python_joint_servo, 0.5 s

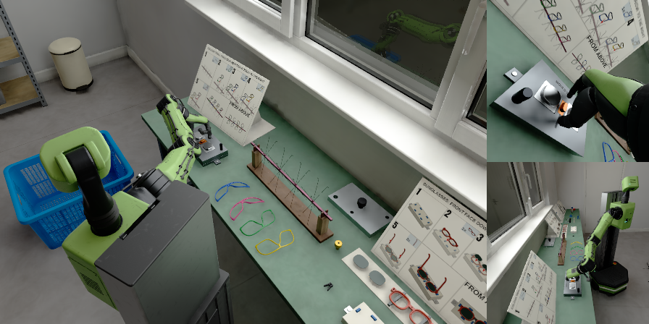R joints 37 55 44 -102 68, 340 -704 47, -29 13 -95, -44 -90 1, 29, tips 14 17 125, 15 79 125, 7 44 73, -10 41 65. Torso joints 558. Base. Camera -505 304 1151, 39 -61 -69, -86 -51 -3
arm.servo_j([0.639, 0.953, 0.768, -1.775, 1.185])
arm.gripper.move(0.029)
arm.move_thumb(0.014, 0.017, 0.125)
arm.move_index(0.015, 0.079, 0.125)
arm.move_middle(0.007, 0.044, 0.073)
arm.move_ring(-0.010, 0.041, 0.065)
torso.move(0.558)
base.move(0.000, 0.000, 0.000)

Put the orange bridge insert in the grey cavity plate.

arm.servo_j([0.631, 0.952, 0.775, -1.779, 1.189])
arm.gripper.move(0.020)
arm.move_thumb(0.016, 0.024, 0.124)
arm.move_index(0.016, 0.069, 0.125)
arm.move_middle(0.007, 0.043, 0.072)
arm.move_ring(-0.010, 0.040, 0.064)
torso.move(0.572)
